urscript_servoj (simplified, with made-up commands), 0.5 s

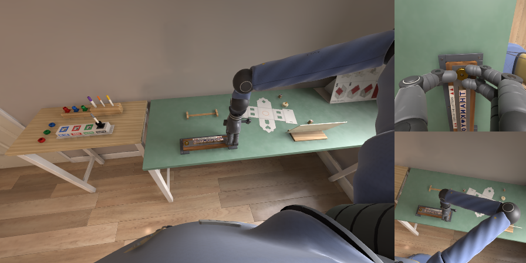R joints 101 48 -119 126 -69 -6 -8, 580 -258 829, -1 0 -100, -99 12 1, 12, tips 0 -18 157, 15 19 159, -15 14 159. Torso joints 687. Base. Camera 132 -17 1497, 62 -8 -78, -14 -99 0
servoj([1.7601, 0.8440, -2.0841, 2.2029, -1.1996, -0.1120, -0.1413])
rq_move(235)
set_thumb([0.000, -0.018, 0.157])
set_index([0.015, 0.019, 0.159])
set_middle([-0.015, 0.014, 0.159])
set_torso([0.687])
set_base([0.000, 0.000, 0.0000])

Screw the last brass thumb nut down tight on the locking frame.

servoj([1.7492, 0.8496, -2.0686, 2.2093, -1.2140, -0.1179, 0.3534])
rq_move(255)
set_thumb([0.000, -0.005, 0.150])
set_index([0.015, 0.008, 0.154])
set_middle([-0.015, 0.006, 0.155])
set_base([0.000, 0.000, 0.0002])
